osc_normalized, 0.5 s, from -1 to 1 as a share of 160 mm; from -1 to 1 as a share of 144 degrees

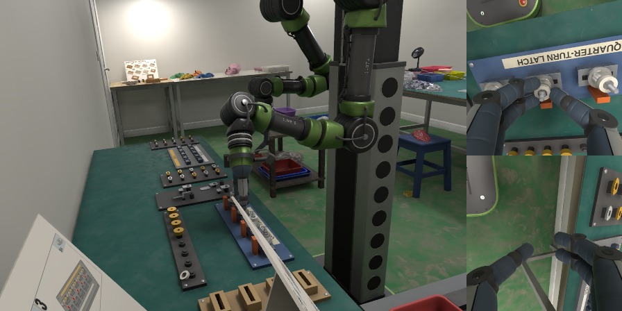R 224 -198 45, 47 7 -88, 87 12 48, 26, tips 0 -22 145, 12 21 147, -12 21 147. L 434 241 53, -1 -6 -100, 29 95 -6, 10, tips 0 14 145, 12 -13 146, -12 -12 147. Base. Camera 706 1007 450, -30 -90 -31, -94 33 -6

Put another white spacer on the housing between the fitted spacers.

[0.000, 0.000, 0.000, 0.000, 0.000, 0.000, 0.60, 0.000, 0.000, 0.000, 0.000, 0.000, 0.000, 0.000, 0.000, 0.000, 0.000, 0.000, 0.000, 0.000, 0.000, 0.000, 0.48, 0.000, 0.084, 0.001, 0.000, -0.080, 0.001, 0.000, -0.099, 0.000, 0.000, 0.000, 0.000]
